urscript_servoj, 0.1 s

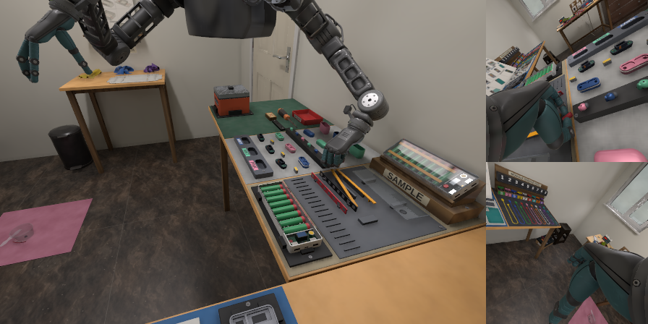R joints 49 18 -50 111 22 -104 54, 529 -36 313, 0 0 -100, 100 0 0, 96, tips 15 -12 123, 21 106 124, 4 106 125, -13 107 122. L joints -66 -2 51 108 93 -60 -94, -1 490 11, 0 1 -100, -96 29 0, 0, tips 18 -35 107, 19 -55 108, 7 -44 67, -10 -41 59. Torso joints 456. Base. Camera 659 715 431, -61 -58 -53, -69 73 0
servoj([0.8572, 0.3154, -0.8648, 1.9428, 0.3773, -1.8237, 0.9478]) # right
rq_move(0) # right
set_thumb([0.015, -0.012, 0.123]) # right
set_index([0.021, 0.106, 0.124]) # right
set_middle([0.004, 0.106, 0.125]) # right
set_ring([-0.013, 0.107, 0.122]) # right
servoj([-1.1498, -0.0311, 0.8970, 1.8817, 1.6241, -1.0465, -1.6349]) # left
rq_move(255) # left
set_thumb([0.018, -0.035, 0.107]) # left
set_index([0.019, -0.055, 0.108]) # left
set_middle([0.007, -0.044, 0.067]) # left
set_ring([-0.010, -0.041, 0.059]) # left
set_torso([0.456])
set_base([0.000, 0.000, 0.0000])

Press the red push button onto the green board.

servoj([0.8576, 0.3144, -0.8653, 1.9407, 0.3766, -1.8222, 0.9477]) # right
servoj([-1.1475, -0.0142, 0.9257, 1.9104, 1.6172, -1.0687, -1.5836]) # left
set_thumb([0.018, -0.038, 0.105]) # left
set_index([0.019, -0.053, 0.106]) # left
set_ring([-0.010, -0.042, 0.059]) # left
set_base([0.000, 0.000, 0.0002])
